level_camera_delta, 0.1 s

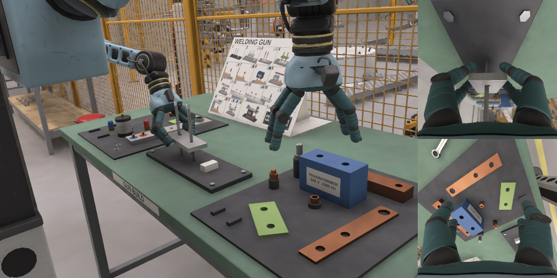R 151 216 590, 0 100 0, -100 0 -6, 112, tips 19 -66 131, 19 66 131, -19 66 131, -19 -66 131. L -113 327 960, 27 87 -42, 83 1 56, 37, tips 18 28 130, 19 -25 130, -19 -33 131, -19 34 131. Base. Camera 381, -3 33 94, 100 9 0

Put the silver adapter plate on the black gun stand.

R500500500500500500500t500500500i500500500m500500500r500500500 L499519502500500500485t500498499i500505499m500518496r500482496 B500500500
